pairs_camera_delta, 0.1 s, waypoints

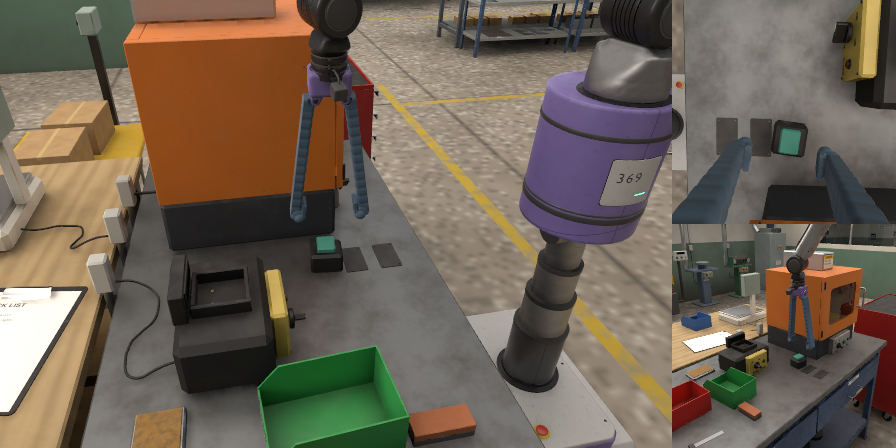R -14 -34 1063, -1 78 62, -99 6 -9, 104. Camera 700, 0 -84 -55

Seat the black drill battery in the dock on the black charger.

position x=-8 y=+12 z=+11 rotation rx=-3.5 ry=+1.7 rz=+1.0
